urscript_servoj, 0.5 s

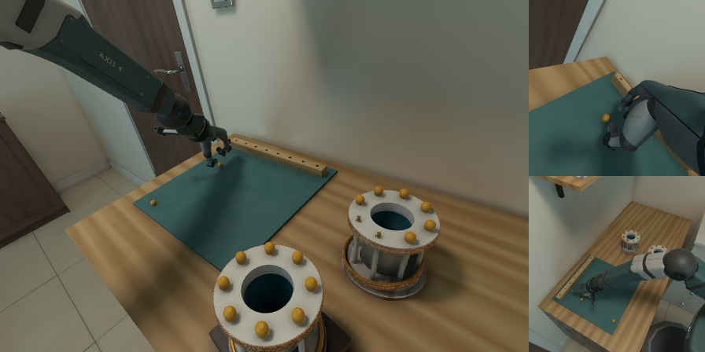R joints -23 52 87 2 0, 671 279 32, 3 1 -100, 92 40 3, 15, tips 17 26 106, 17 68 108, 6 43 74. Torso joints 619. Base. Camera 403 -362 425, 44 70 -57, 79 -61 -13
servoj([-0.4059, 0.9114, 1.5191, 0.0329, -0.0021])
rq_move(216)
set_thumb([0.017, 0.026, 0.106])
set_index([0.017, 0.068, 0.108])
set_middle([0.006, 0.043, 0.074])
set_torso([0.619])
set_base([0.000, 0.000, 0.0000])

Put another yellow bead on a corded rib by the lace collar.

servoj([-0.4144, 0.9380, 1.5060, 0.0209, -0.0007])
rq_move(215)
set_index([0.017, 0.068, 0.107])
set_base([0.000, 0.000, -0.0001])
